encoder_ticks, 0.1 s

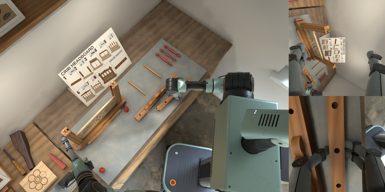R joints -21 25 108 13 -96 -137, 277 -389 32, -14 -19 -97, -81 58 0, 24, tips 0 -21 145, 12 21 146, -12 20 146. L joints 44 1 100 37 -97 156, 660 106 486, 57 -58 -57, 41 -41 82, 126, tips 0 75 145, 12 -74 147, -12 -74 147. Torso joints 881. Base. Camera 368 185 1415, 6 -36 -93, -99 -17 0
1813,2334,3282,2201,961,493,24,0,-21,145,12,21,146,-12,20,146,2553,2059,3186,2469,939,3818,126,0,75,145,12,-74,147,-12,-74,147,881,0,0,2048

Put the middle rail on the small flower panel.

1811,2341,3297,2205,950,500,9,0,2,135,12,3,140,-12,1,139,2553,2058,3186,2468,939,3818,126,0,75,146,12,-74,147,-12,-74,147,881,0,0,2048
